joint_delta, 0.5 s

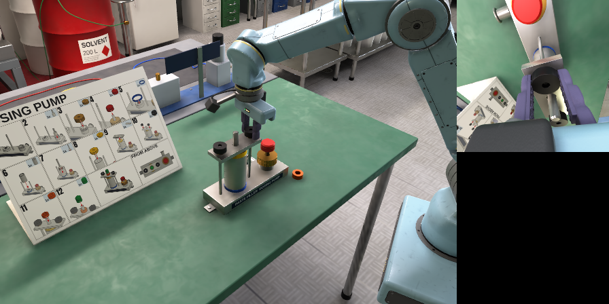R joints -16 28 -9 90 -15 73 101, 580 93 178, 0 0 -100, -91 42 0, 30. Torso joints 516. Base. Camera 241 816 693, 38 -71 -59, -88 -48 0

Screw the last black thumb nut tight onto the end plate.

R407499353528575498982490 B500500500
